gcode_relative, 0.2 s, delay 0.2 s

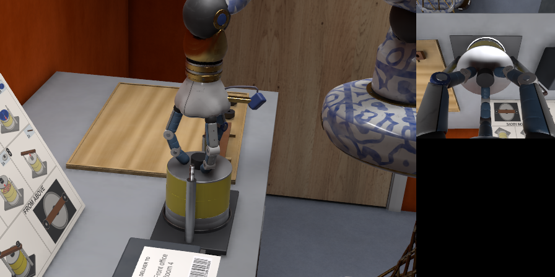R 445 397 924, 0 1 -100, 50 87 1, 36, tips 0 -27 146, 22 13 146, -22 12 146. Base. Camera 309 1409 1459, 11 -89 -44, -99 -14 5

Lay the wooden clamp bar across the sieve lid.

G91 G1 X0.1 Y0.1 Z10.5 A0.0 B0.0 C0.0 S42.5
M100 (thumb) 0.0 -2.3 0.5
M100 (index) 2.0 1.4 0.5
M100 (middle) -2.7 1.2 1.0
